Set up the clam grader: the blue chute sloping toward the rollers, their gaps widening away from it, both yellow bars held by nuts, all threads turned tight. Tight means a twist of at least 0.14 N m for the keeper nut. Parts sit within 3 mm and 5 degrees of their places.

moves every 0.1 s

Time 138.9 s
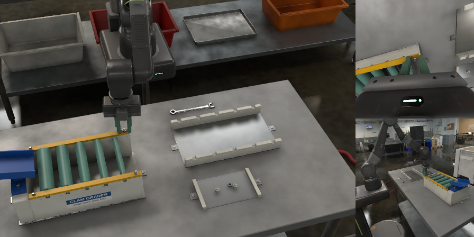C545 R461761496500600500598500519022e470636561

R501499501500445500500
R500499501500445500500
R500500501500446500500
R500500501500446500500
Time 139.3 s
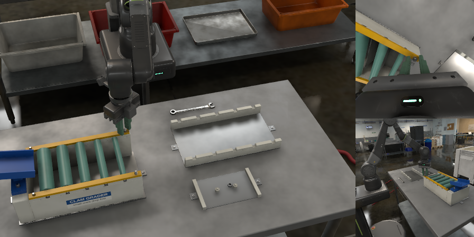C545 R461761496500600500554500584022e470637561

R500499501500445500500
R500499502500445500500
R500499502500446500500
R500499501500446500500
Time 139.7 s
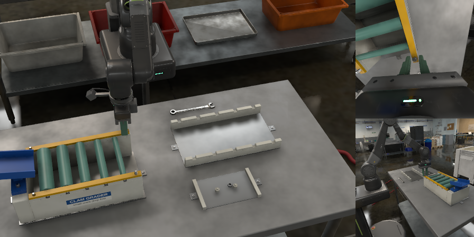C545 R461761496500600500477500597022e470637561

R500499501499445500500
R500500501499457500500
R500499501500479500500
hold
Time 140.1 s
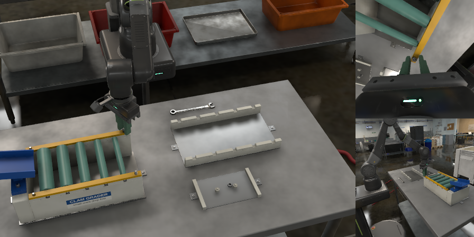C545 R461761496500600500426500568022e470636561

hold
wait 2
R500500501
R500501501
hold
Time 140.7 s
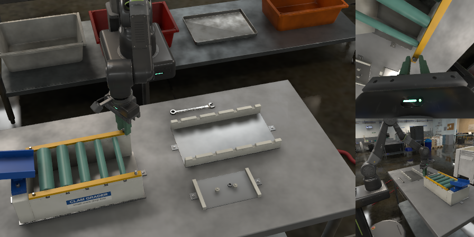C545 R461761496500600500427500568022e470637561

hold
hold
R500499501500500500478
hold
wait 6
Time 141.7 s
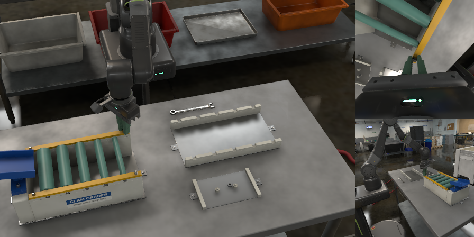C545 R461761496500600500427500568013e470637560

hold
hold
R500499501500512500500
R500499501500533500500
R500499501499548500500
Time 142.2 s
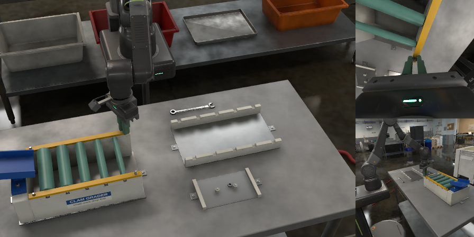C545 R461761496500600500443500582012e470637560

R500499501499554500500
R500499501500555500500
R500499501500554500500
R500499501500554500500
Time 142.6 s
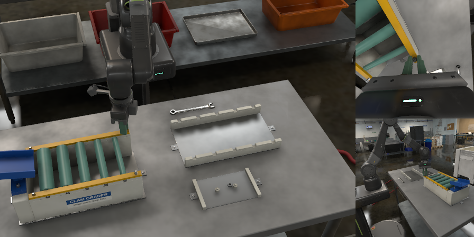C545 R461761496500600500519500598012e470637561

R500499501500555500500
R500499501500555500500
R500499501500554500500
R500499501500554500500
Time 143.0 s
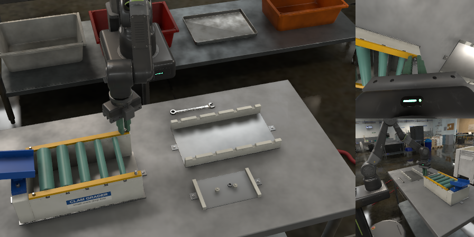C545 R461761496500600500584500554012e470637561

R500499501500555500500
R500499501500555500500
R500499501500554500500
R500499501500554500500
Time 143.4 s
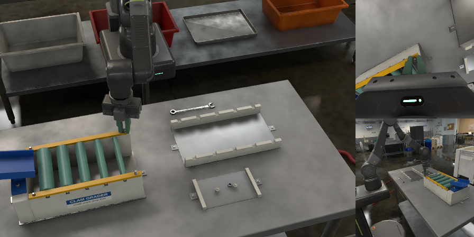C545 R461762496500600500597500477012e470637561

R500499501500555500500
R500499501500555500500
R500499501500554500500
R500499501500554500500
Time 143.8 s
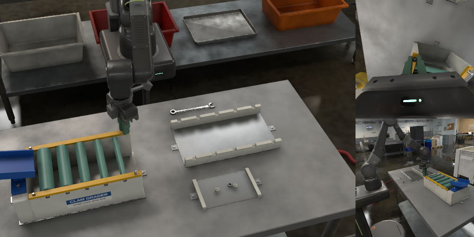C545 R461762496500600500551500414012e470637561

R500499501500555500500
R500499501500555500500
R500499501500554500500
R500499501500554501500
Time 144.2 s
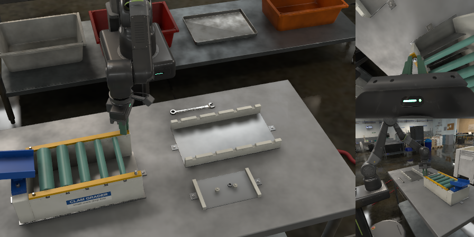C545 R461762496500600500473500404012e470637560

R500499501500555501500
R500499501500555500500
R500498501500554500500
R500498501500542500500
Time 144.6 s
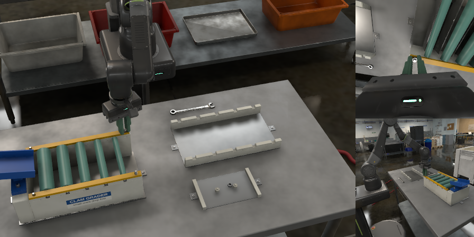C545 R461762496500600500412500452012e470637560

R500498502500521500500
hold
hold
R500498502500500500510
hold
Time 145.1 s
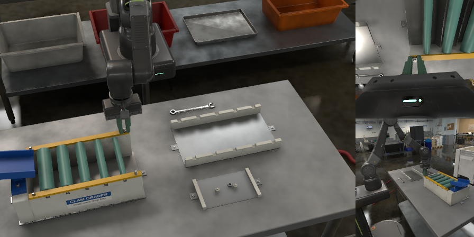C545 R461762496500600500405500470012e470637561

hold
R500499501
R500500500500496500500
R500500501500479500500
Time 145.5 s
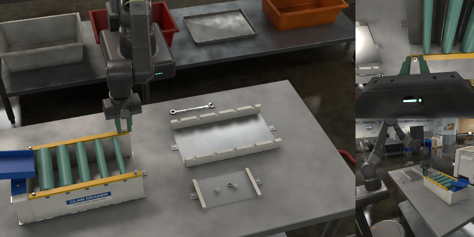C545 R461761496500600500405500468022e470637560

R500499501500460500500
R500499501500450500500
R500499501500448500500
R500500501500449500500
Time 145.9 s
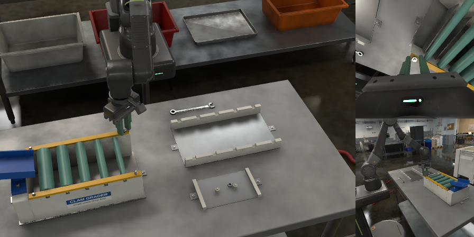C545 R461761496500600500445500416022e470637561

R500499501500449500500
R500499501500448500500
R500499501500448500500
R500500501500449500500
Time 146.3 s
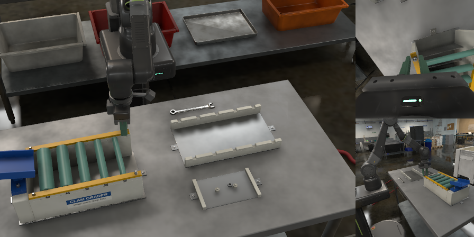C545 R461761496499600500518500402022e470637561

R500500501500449500500
R500499501500448500500
R500499501500448500500
R500499501500449500500
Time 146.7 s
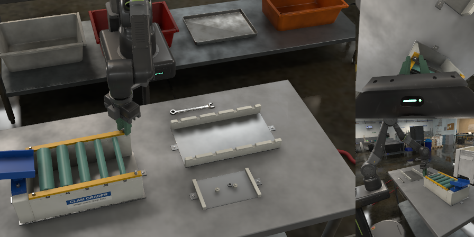C545 R461761496499600500581500441022e470637561

R501499501500449500500
R501499501500448500500
R500499501500448500500
R500500501500449500500
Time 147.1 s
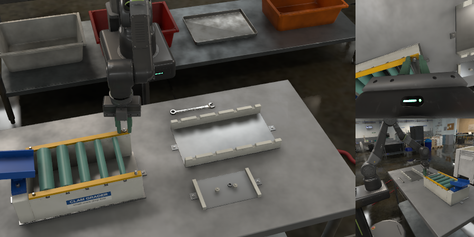C545 R461761496500600500599500513022e470636561

R500500501500449500500
R500499501500448500500
R500499501500448500500
R500499501500449500500
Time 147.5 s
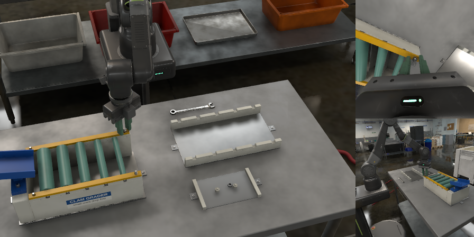C545 R461761496500600500562500578022e470637561

R500499501500452500500
R500499501500469500500
hold
hold
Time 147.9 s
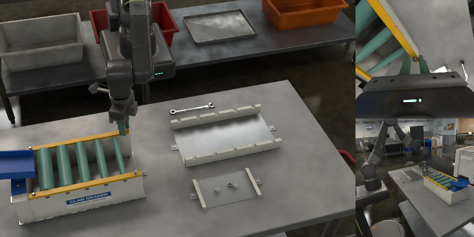C545 R461761496500600500521500598022e470637561

hold
R500500501500500500478
hold
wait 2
R500499501
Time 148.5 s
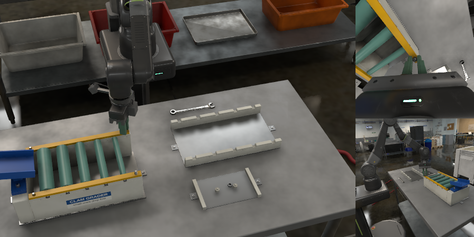C545 R461762496500600500521500598012e470637560

hold
R500499501500513500500
R500499501500535500500
R500499501500550500500
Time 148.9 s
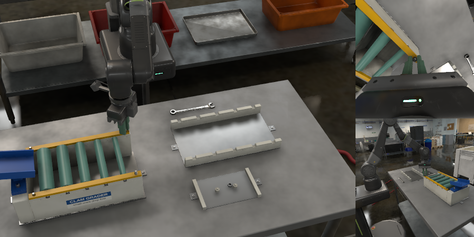C545 R461762496500600500543500590012e470637560

R500499501500555500500
R500499501500556501500
R500499501500556501500
R500499501499556500500
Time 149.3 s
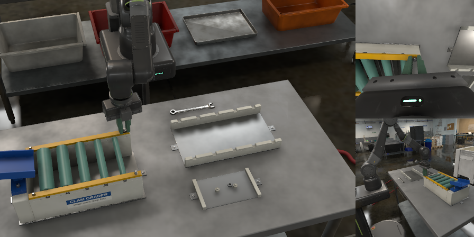C545 R461762496500600500592500540012e470637560

R500499501499556500500
R500499501500557500500
R500499501500557500500
R500499501500556500500
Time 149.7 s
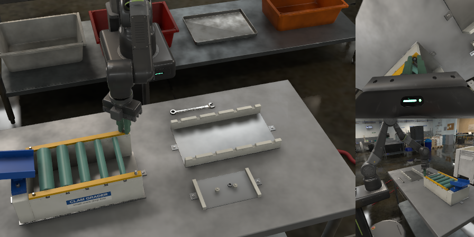C545 R461762496500600500586500449012e470637560

R500499501500556500500
R500498501500556500500
R500498501500556500500
R500498501500556500500
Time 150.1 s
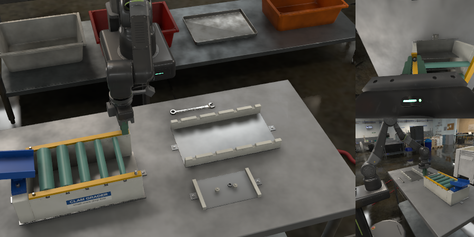C545 R461762496500600500531500405012e470637560

R500498501499557500500
R500498501500557500500
R500498501500556500500
R500498501500551500500
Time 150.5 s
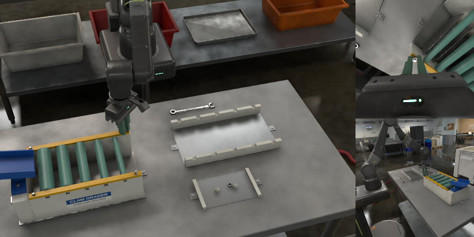C545 R461762496500600500442500418012e470637560

R500498501500542500500
R500498501500532501500
R500498501500523501500
R500498501500515500500
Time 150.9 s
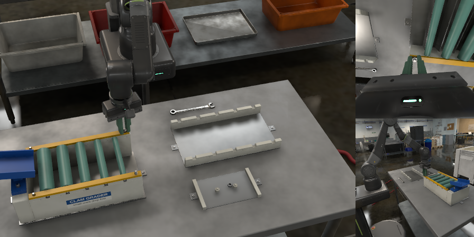C545 R461762496500600500410500456012e470637560

hold
R500498501499503500500
hold
hold
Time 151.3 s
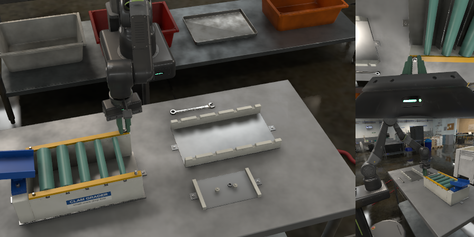C545 R461762496500600500408500461012e470637561

R500498501500500500514
hold
hold
R500498501500501500500
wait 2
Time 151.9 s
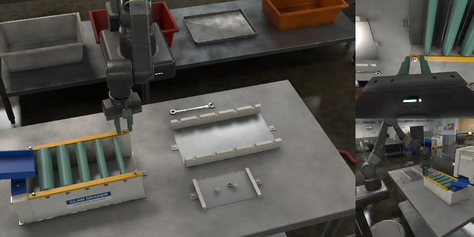C545 R461761496500600500408500462026e470636561

R501496501
R503488500500499500500
R508482498500496500500
R516479496500492500500
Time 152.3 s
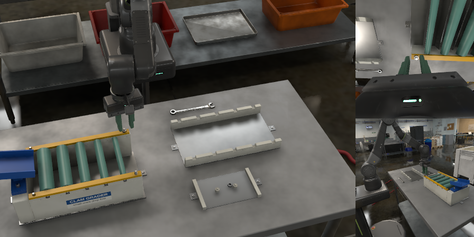C545 R463756495500600500409500458026e470635563

R529484491500487500500
R542492485500482500500
R551502481500478500500
R555509480500476500500
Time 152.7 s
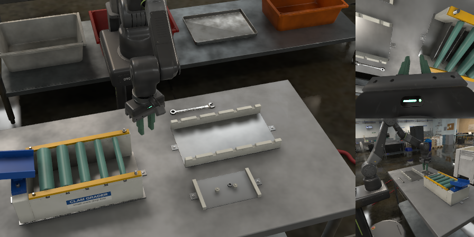C545 R482754489500600500424500435026e477637562

R555514481500476500500
R554518481500477500500
R553520481500477499500
R553520481500476499500
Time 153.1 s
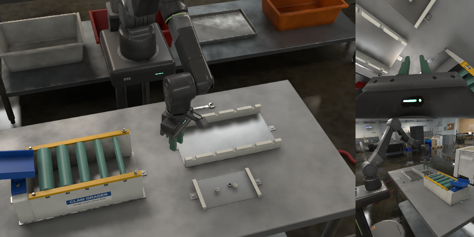C545 R505762480499600501451500413026e490646553

R554519481500476499500
R554520481499477499500
R553520481499477499500
R551520481500477499500
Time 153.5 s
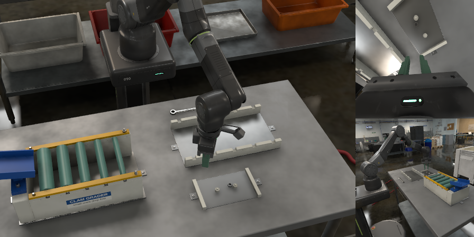C545 R528771472499600501485500401026e503659546

R546520483500480499500
R537521486500484500500
R526519491499488500500
R516517495499492499500
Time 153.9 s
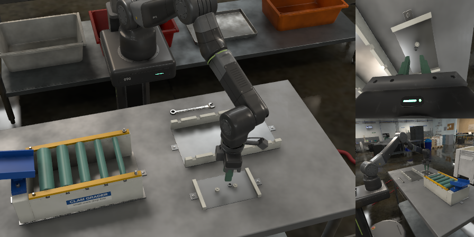C545 R543780467499600501507501400026e514672541

R508511497
R502505499500499499500
R499500500
hold
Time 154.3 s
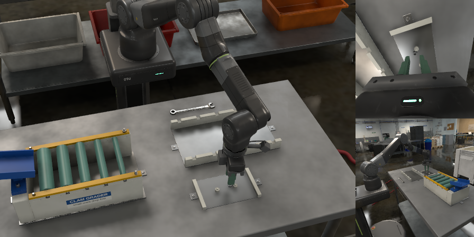C545 R544782466500600501509501400026e515675540

hold
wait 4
R498499501
hold
hold
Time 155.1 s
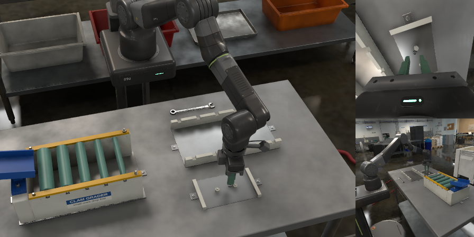C545 R544782466500600501509501400026e515675540

hold
R499506500
R499512500499500500500
R499515500
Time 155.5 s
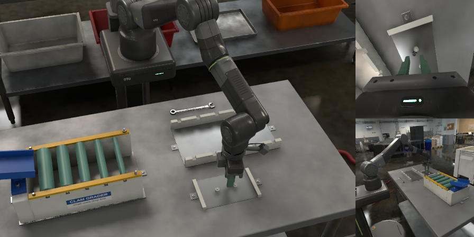C545 R544785466500600500509500400026e515677539

R500513500
R499512500
R499509501
R499505501
